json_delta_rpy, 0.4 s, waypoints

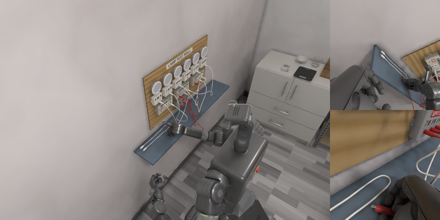R 567 -165 876, 39 17 -91, 41 -91 0, 9, tips 18 30 106, 18 64 108, 7 44 74, -10 40 66, -22 39 60. L 317 199 1008, 7 -100 -6, -94 -8 33, 9, tips 17 -30 106, 17 -64 108, 6 -43 74, -10 -40 66, -21 -38 59. Base. Camera -169 691 2149, 49 -55 -68, -78 -63 -5

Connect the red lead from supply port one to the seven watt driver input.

{"right": {"position": {"x": -1.0, "y": -0.1, "z": -3.5}, "rotation": {"roll": 0.0, "pitch": 0.1, "yaw": 0.0}, "grip": 0.02, "thumb": {"thumb_x": -0.8, "thumb_y": 5.1, "thumb_z": -0.1}, "index": {"index_x": 0.0, "index_y": -5.0, "index_z": -0.1}, "middle": {"middle_x": 0.0, "middle_y": 0.1, "middle_z": 0.2}, "ring": {"ring_x": -0.1, "ring_y": 0.0, "ring_z": -0.2}, "little": {"little_x": 0.5, "little_y": 0.5, "little_z": -0.4}}, "left": {"position": {"x": -0.3, "y": -0.1, "z": 0.1}, "rotation": {"roll": 0.1, "pitch": -0.1, "yaw": 0.0}, "thumb": {"thumb_x": 0.0, "thumb_y": -0.6, "thumb_z": 0.1}, "index": {"index_x": 0.3, "index_y": -0.1, "index_z": -0.3}, "middle": {"middle_x": 0.0, "middle_y": -0.5, "middle_z": -0.6}, "ring": {"ring_x": 0.0, "ring_y": 0.1, "ring_z": 0.0}, "little": {"little_x": 0.6, "little_y": -0.2, "little_z": -0.4}}}
